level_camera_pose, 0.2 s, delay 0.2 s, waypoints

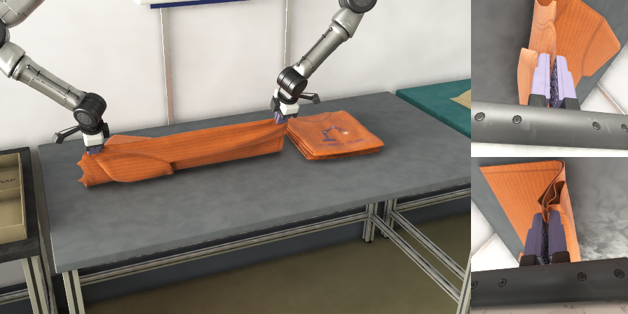R 148 765 1753, -15 90 40, 31 43 -85, 4. L -438 765 1536, -15 90 41, -31 -43 85, 5. Base. Camera 1718, 0 46 89, 100 1 0
R537691688485590540531543415004 L391691634485590541469457585005 B500500500

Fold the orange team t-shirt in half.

R539699683486592537532539414000 L393699628484588544470453583000
